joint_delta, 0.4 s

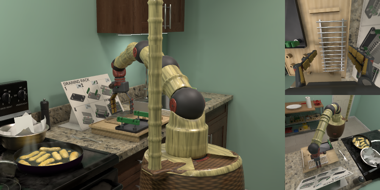R joints 12 60 5 44 -3 74 55, 820 -176 72, -8 -4 -100, 91 42 -8, 114. Torso joints 276. Base. Camera -945 851 579, 82 -54 -20, -55 -83 0

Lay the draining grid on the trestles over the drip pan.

R499504504501498491502500 B500500500
